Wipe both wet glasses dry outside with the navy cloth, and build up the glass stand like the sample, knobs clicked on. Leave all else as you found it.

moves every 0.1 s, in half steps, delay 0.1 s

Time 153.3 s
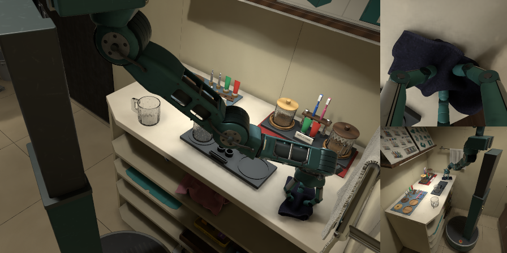C539 R604701409501600500466501406032t500479653i522513652m476514653e535627402

R497506501t500505500i496498500
Rt500506500i496498500m504498500
Rt500506500i496498500m504498500
Rt500505500i496498500m504498500
Rt500505500i496498500m504498500
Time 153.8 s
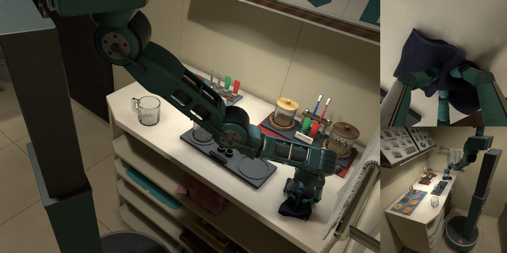C539 R604701409501600501466501406018t500488653i516509652m482511652e534627402

Rt500505500i496498500m504498500
Rt500506500i496498500m504498500
Rt500506500i495497500m504498500
Rt500501499m505497500
Ri494496499m505497499
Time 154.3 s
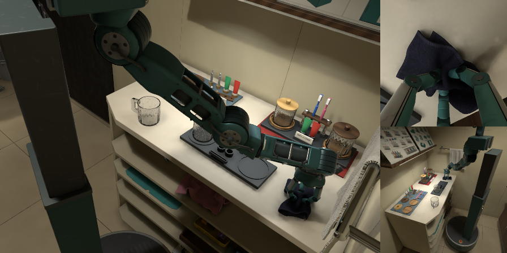C539 R604701409501600501466501406010t500493654i514508654m485509653e534627402

Ri498499498m506496499
Rm506496499
Rt500509496i489494495m510494495
Rt500520488i475485484m523487484
Rt500530479i464479470m534480470
